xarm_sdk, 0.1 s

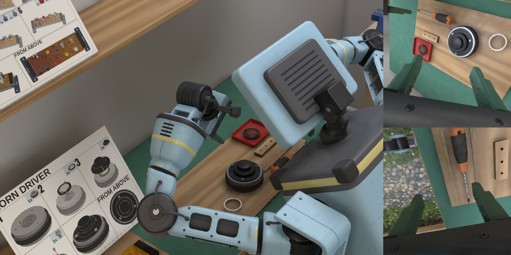R 366 -204 166, 0 -1 -100, 100 1 0, 70. L 441 57 296, 0 -57 -82, -2 82 -57, 70. Base. Camera -456 1145 1360, 55 -58 -60, -76 -64 -7
right.set_servo_cartesian([365.9, -203.5, 166.3, 180.0, 0.4, 90.4])
right.set_gripper_position(544)
left.set_servo_cartesian([440.6, 56.8, 295.9, -145.4, -0.9, -179.2])
left.set_gripper_position(543)
base.move(0.0, 0.0, 0.0)

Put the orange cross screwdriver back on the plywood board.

finish()
